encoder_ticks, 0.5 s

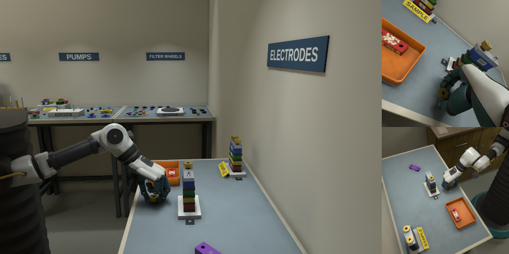R joints 4 5 101 -14 -73 32, 457 -307 19, 0 1 -100, 86 -51 0, 24, tips 15 26 124, 23 66 125, 6 64 125, -10 40 66, -21 39 60. Torso joints 441. Base. Camera 196 -998 432, 48 84 -26, 87 -49 0
2091,2103,3200,1888,1218,2415,24,15,26,124,23,66,125,6,64,125,-10,40,66,-21,39,60,441,0,0,2048

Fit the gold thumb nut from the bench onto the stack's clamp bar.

2091,2103,3200,1888,1218,2415,6,15,31,124,24,62,125,6,59,124,-10,40,66,-22,39,59,441,0,0,2048
